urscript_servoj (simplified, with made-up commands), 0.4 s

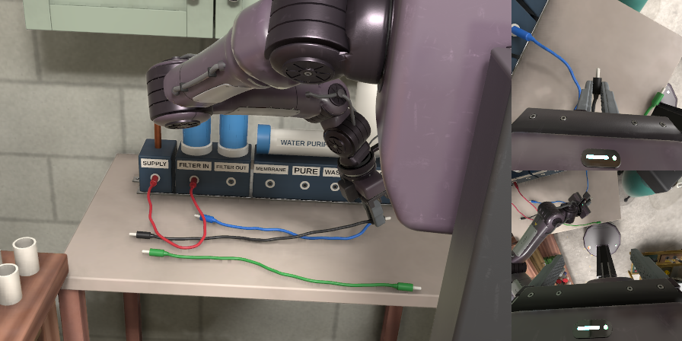R joints 163 -3 -116 82 -80 75 163, 374 44 587, 0 0 -100, 0 -100 0, 110. L joints 47 44 -72 99 -53 -23 63, 471 87 72, 21 -37 -91, -87 -49 0, 13. Torso joints 846. Base. Camera -613 203 686, 89 10 -44, 14 -99 4
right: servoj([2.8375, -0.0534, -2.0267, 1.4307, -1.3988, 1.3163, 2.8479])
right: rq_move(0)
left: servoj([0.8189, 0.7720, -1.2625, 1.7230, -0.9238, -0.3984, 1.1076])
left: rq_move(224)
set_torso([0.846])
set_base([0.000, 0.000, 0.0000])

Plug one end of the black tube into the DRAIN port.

right: servoj([2.8356, -0.0536, -2.0240, 1.4310, -1.3987, 1.3138, 2.8508])
left: servoj([0.8167, 0.5687, -1.2648, 1.6415, -0.9084, -0.6371, 1.4110])
left: rq_move(255)
set_base([0.000, 0.000, 0.0003])
